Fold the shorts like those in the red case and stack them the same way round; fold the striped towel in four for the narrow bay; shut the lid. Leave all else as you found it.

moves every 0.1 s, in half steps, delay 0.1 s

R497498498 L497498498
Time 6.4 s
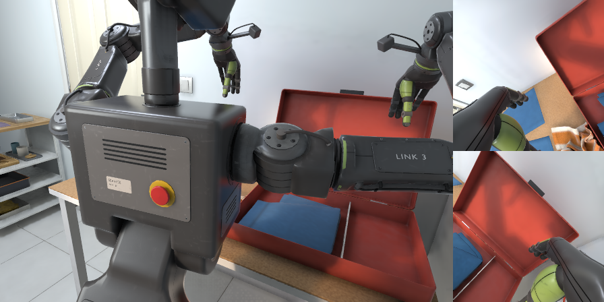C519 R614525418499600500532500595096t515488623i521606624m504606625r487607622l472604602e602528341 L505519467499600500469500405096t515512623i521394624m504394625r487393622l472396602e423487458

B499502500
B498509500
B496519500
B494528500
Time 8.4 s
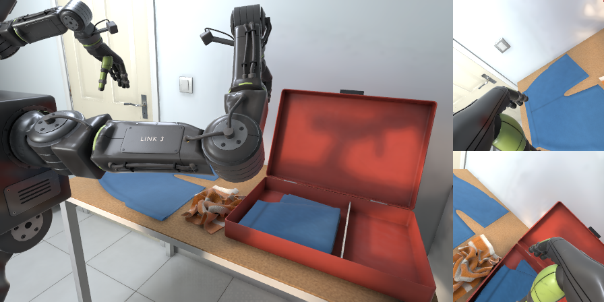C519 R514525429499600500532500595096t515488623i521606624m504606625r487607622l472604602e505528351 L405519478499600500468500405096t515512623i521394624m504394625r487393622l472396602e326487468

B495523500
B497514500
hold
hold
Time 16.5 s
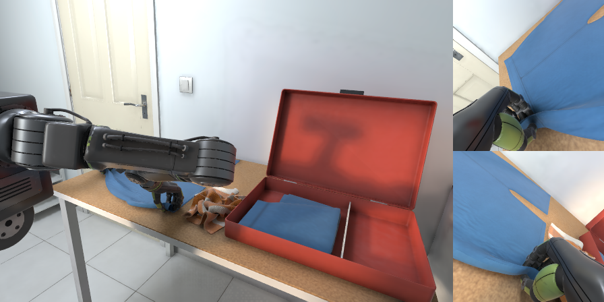C519 R454617449503600505548494588009t516540621i521563624m504566624r488565622l472567609e495544377 L370616520502600505452505412010t517460620i521436624m504434624r488435622l472433609e286544479

Rt499495502i500501501 Lt499506502r500502500l500502500
Ri500501501m500500501 Lt499504501r500503500l500503500
Rt500497501r500499500l500499500 Lm500501500
Rt500497501r500499500l500499500 Lt500502501
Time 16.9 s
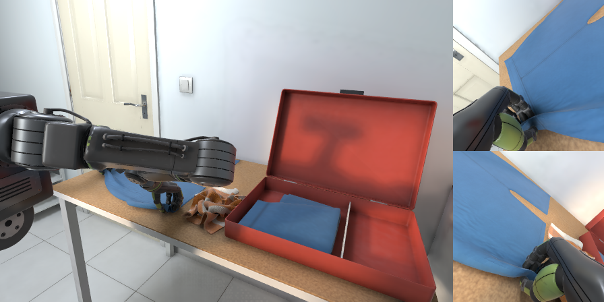C519 R454616449503600505548494588013t515537623i521564625m504566624r488563622l472565609e495544377 L370616520503600505452505412015t515465623i521436625m504434625r488438622l472436609e286544479

R498502499t500501500i500499500m500498500r500498500l500499500 Lt500497500i500502500m500502500
R500502500t501509497i500495498m500496499l500499500 L500502500t501487496i500507498m500504499
R502502501t502518493i500490497m500494498 L501502503t503477491i500513496m500507498
R501502503t502522490i500488496m500493498l500499500 L501502503t503479491i499513496m500508498r500502500l500502500
R501502503t502517492 L501500503t502483492
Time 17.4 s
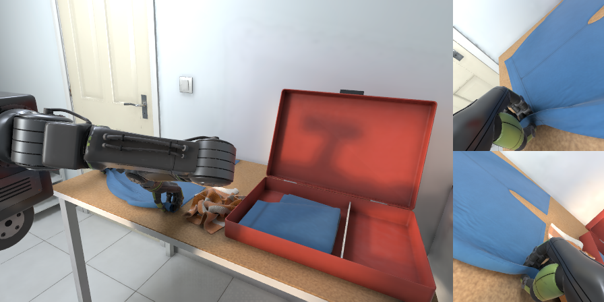C519 R454617449503600505548494588004t516543621i521560623m504563624r488561622l472563609e495544377 L371616521503600505452505412004t516457621i521439624m504437624r488439622l472437609e287544480

R501502503i499490497m500495499r500499500l500499500 L501502503i499512496r500502500
R501502503t502517492m500495499l500498500 L499502504t502482492i500513496m500506498r500502500l500502500
R502502501i500489497m500495499r500499500
Rt502518491i500489496m500495498r500499500 Lt502481491m500506498
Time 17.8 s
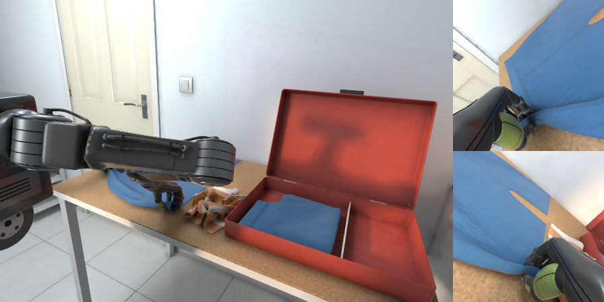C519 R455617450503600505548494588002t516543621i520559624m504561624r488559621l472562609e495544377 L371616521503600505452505412003t516457621i520440624m504439624r488441622l472439609e287544480

Rt502519491i500488496m500494498r500499500l500499500 L497502501t502480491i499513495r500501500l501501500
Rr500499500 Lm500507498r500501500
Li499514495l500501500
Rr500499500l500499500 Li500514495r500501500l500501500
R500498500t502520491 L496498502r500501500l500501500
R502486501r500499500 L496492502t502479490
R503472502i499487495m501494498r500498500 L498480503r500501500
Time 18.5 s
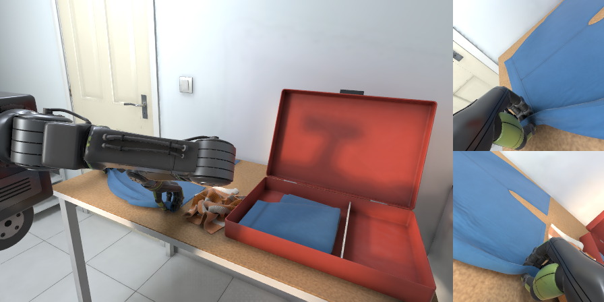C519 R455616450502600505547494588001t516543621i521559624m504561624r488558621l472559609e495544377 L371616522503600504452505412002t516457622i521440625m503440625r488443622l472442609e287544480

R504456505l500499500 L498468506i499515495m501507497l500501500
R502448508t502520490 L498460506t502479490
R502444511i499486495m500494498 L500462507r500501500
R506446513 L502464508m500508497e505480503
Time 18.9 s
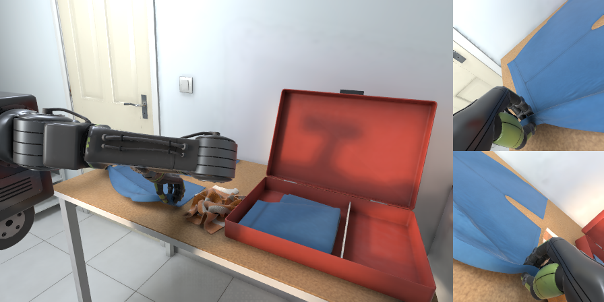C519 R456608452502600505548495588001t516544621i521560625m505560624r488557622l472559609e496541376 L371610523502600504452505412002t516457622i521440625m504440625r488444622l472443609e287541480

R510450518 L503468509i499516494r500501500l500501500e505478503
R511452524m500494498r500499500l501499500 L504470512t502478490
R512454525 L504472512r500501500
R513456528e499478516 L505472510m501508497
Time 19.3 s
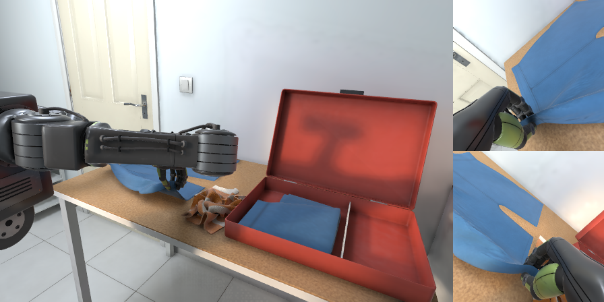C519 R458598456502600505548495588001t516544622i521560625m504560624r488556622l472558609e496538376 L372604525502600504452505412002t516457622i521440625m504440625r488445622l472443609e287537480

R513456528t502521490i499485495 L505474510r500501500
R511460527m500494497 L503478509t502478489
R510470521r500499500 L503482509
R506480513m501493497l500499500 L501488506
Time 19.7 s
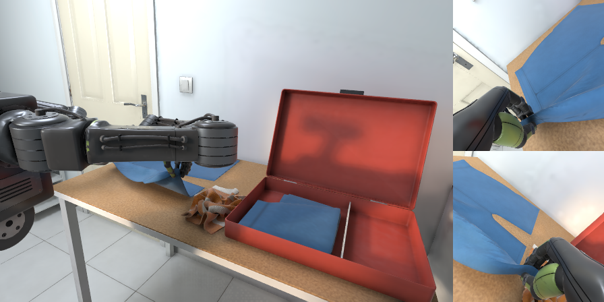C519 R461589462502600505548495588001t516544622i520560625m504559624r488556622l473557609e496534378 L374599528502600504452505412002t516457622i521440625m504440625r487445622l472444609e289535481

Rt503522489i500484494r500499500
R498494499
hold
hold
